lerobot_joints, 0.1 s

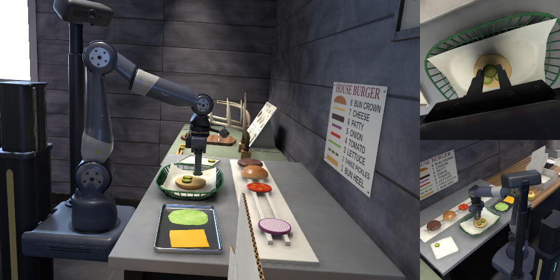R joints -11 8 99 0 73 10, 387 65 60, 0 0 -100, 2 -100 0, 31. Torso joints 349. Base. Camera 444 -1068 391, -2 98 -19, 100 3 6
{"j1.pos": -11.4, "j2.pos": 7.8, "j3.pos": 99.0, "j4.pos": -0.3, "j5.pos": 73.2, "j6.pos": 10.2, "grip.pos": 28, "t1.pos": 348.8, "forward.pos": 0.0, "left.pos": 0.0, "turn_left.pos": 0.0}

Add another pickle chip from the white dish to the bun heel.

{"j1.pos": -11.4, "j2.pos": 8.7, "j3.pos": 100.6, "j4.pos": -0.3, "j5.pos": 70.6, "j6.pos": 10.2, "grip.pos": 24, "t1.pos": 348.9, "forward.pos": 0.1, "left.pos": 0.0, "turn_left.pos": 0.0}
